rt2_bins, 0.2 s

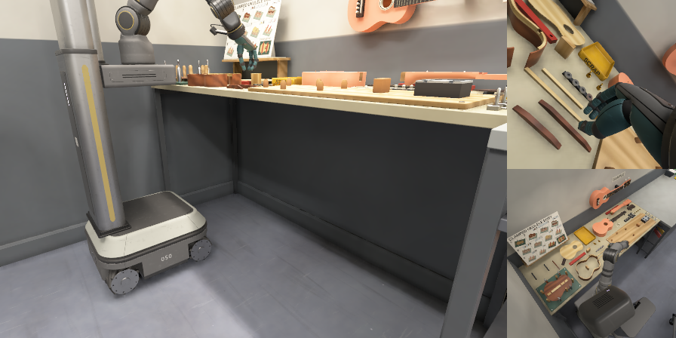R 325 -386 876, 0 0 -100, 100 0 0, 13, tips 13 27 104, 17 52 105, 3 53 105. Base. Camera -372 -1309 877, 58 75 -32, 79 -62 -1

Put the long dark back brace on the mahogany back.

0 129 127 109 128 128 128 213 128 128 128 128 128 128 128 128 128 128 128 128
